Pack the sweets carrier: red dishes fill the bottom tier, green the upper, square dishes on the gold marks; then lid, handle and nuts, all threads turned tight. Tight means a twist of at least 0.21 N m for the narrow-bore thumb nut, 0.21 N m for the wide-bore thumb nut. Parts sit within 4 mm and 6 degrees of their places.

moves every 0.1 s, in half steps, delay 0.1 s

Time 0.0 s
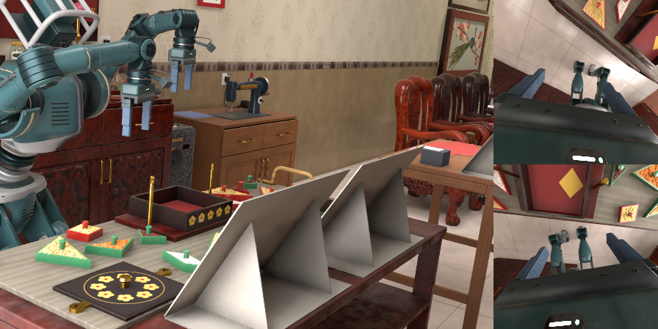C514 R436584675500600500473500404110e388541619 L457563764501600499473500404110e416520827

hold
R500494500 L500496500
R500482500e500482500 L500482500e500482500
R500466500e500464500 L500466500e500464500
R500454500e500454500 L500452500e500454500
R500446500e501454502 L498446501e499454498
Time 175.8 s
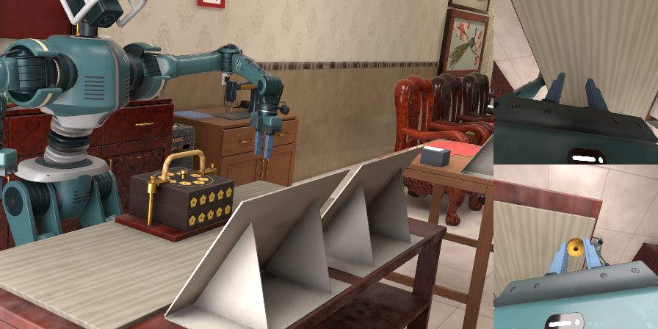C514 R375605571500600500403501522028e316553618 L525607749500600500554500416040e492539815

R523396530
R548426555
R568462577501502502500
R580488593
R586500599500502500500
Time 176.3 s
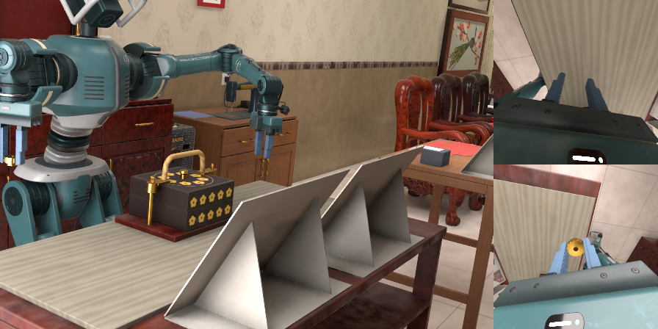C514 R389588587500600500403500523028e321550614 L525607749500600500554500416040e492539815

R588502602500502500500e547476477 Le498500501
R587500600502504499500
R586498599
R586502599502502499500
R588502602502502499500
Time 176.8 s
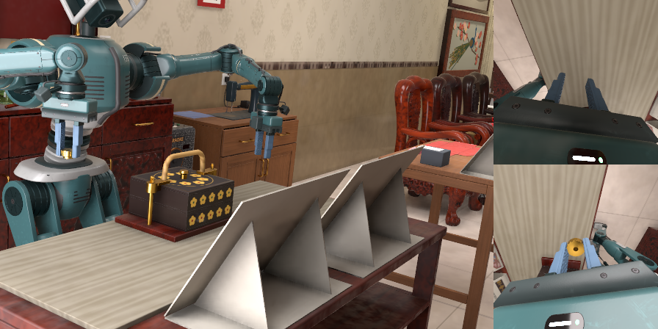C514 R412588613500600499403500526028e338543607 L525607749500600500554500416040e492538815

R587500600502502499500e603462484
R587500600502502499500
R586500599500504500500
R587502600
R587500598502502499500e625472522
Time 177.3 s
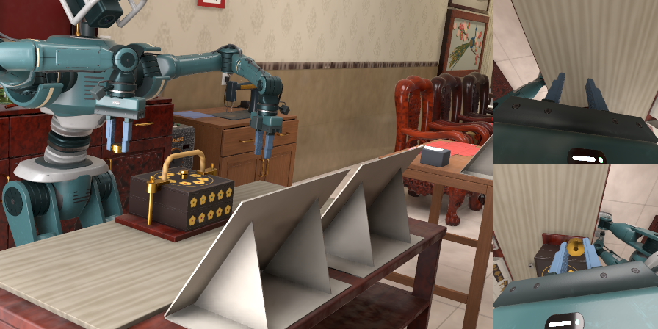C514 R433588637499600499404500528028e362536605 L525607749500600500554500416040e492539815

R586500599502502499500e620474533
R587500600502502499500e621478545
R589500599502502499500
R589498599502504499500
R589500599
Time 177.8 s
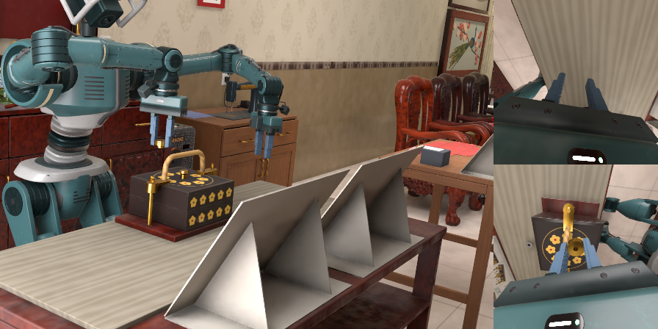C514 R456588664499600500405499530028e395530615 L525607749500600500554500416040e492539815

R587500598500502497500
R586500599500502497500
R586504599
R584514593500502497500
R567542572e556524580
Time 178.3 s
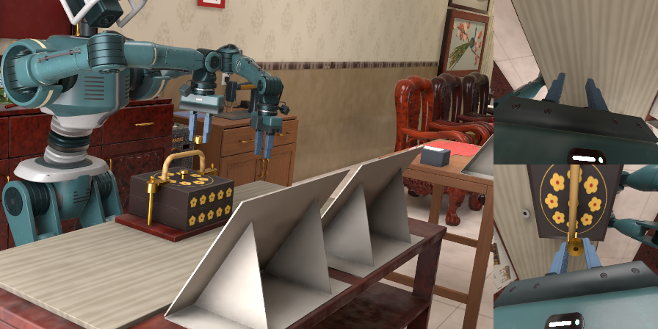C514 R481590693499600500405499532028e426531643 L526607749500600500554500416040e492539815

R545566547502502499500e538532554
R522566521
R508550504
R503526498499500498500
hold
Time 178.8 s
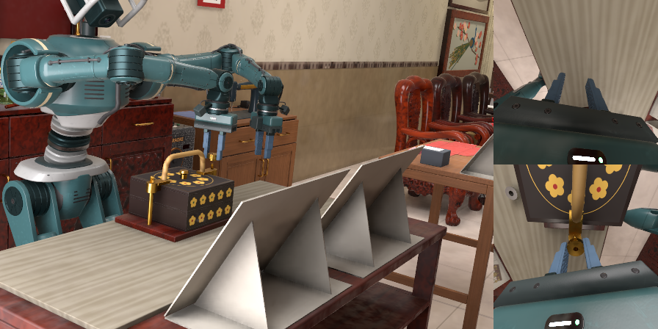C514 R487603699500600500405500533028e431538651 L526607749500600500554500416040e492538815

hold
R500500500
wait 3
R502502499500498500500
R500504497500496500500
R500506497500486500500
R500506500500476500500
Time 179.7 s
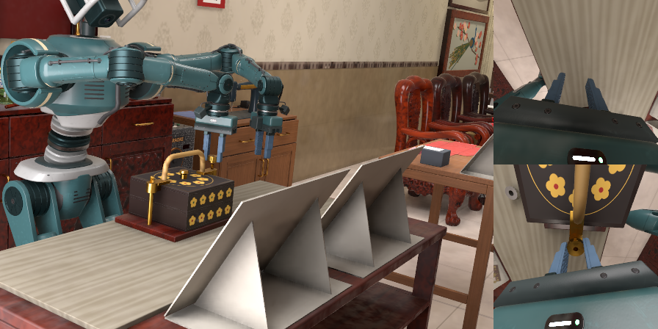C514 R487604699500600500405500530028e431539650 L526607749500600500554500416040e492538815

R500506500500466500500
R500506500500460500500
R500506500500462500500
R500504500500470500500
R500506500500480500500
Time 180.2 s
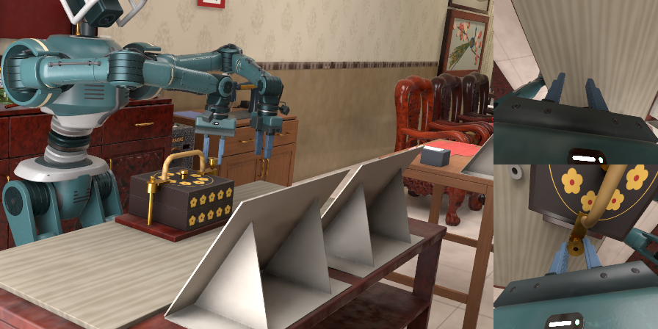C514 R487606699500600500400500501028e431540650 L525607749500600500554500416040e492538815

R500508500500488500500
R500508500
R500506500
R500504500
hold
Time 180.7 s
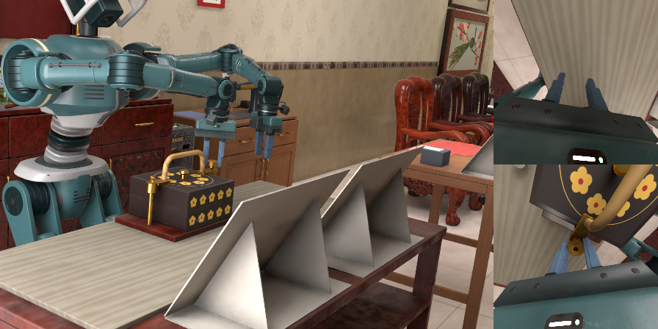C514 R487608699500600500400500491028e431542650 L525607749500600500554500416040e492538815

hold
R500502500500500500512
hold
hold
hold
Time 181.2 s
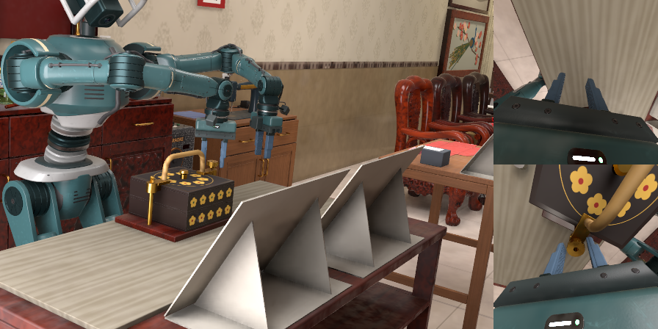C514 R487608699500600500400500491040e431542650 L525607749500600500554500416040e492538815

R500490500
R500472500
R504446492502510499500
R511424480503526500500
R524428461504552499506
R538452439507582500500
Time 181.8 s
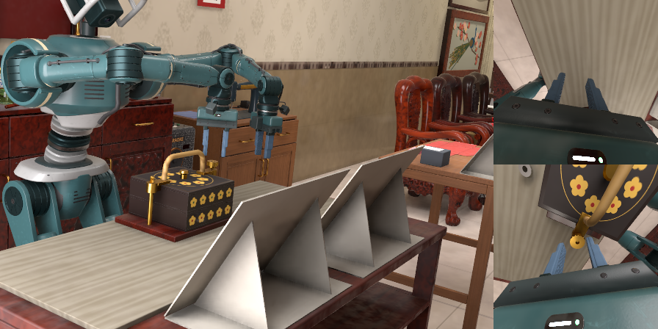C514 R489595696500600501400500505040e430535649 L525607749500600500554500416040e492538815

R548476425509602499500
R553492419508608497500
R553502419505608494500
R555508418504610492500
R552524417503608491500
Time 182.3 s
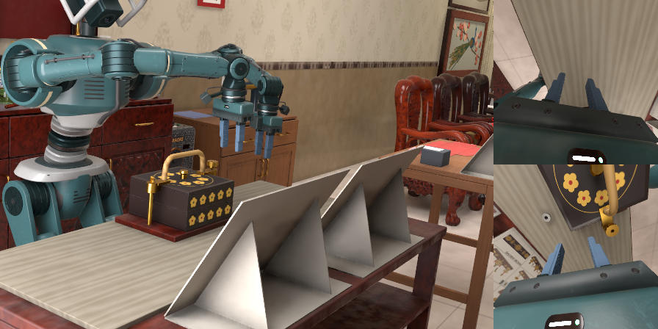C514 R501591678506600505438500579046e428535646 L525607749500600500554500416040e492538815

R552550417501606492500
R544580430500588493500
R530608455499560496500
R516626477499532496500
R507630493
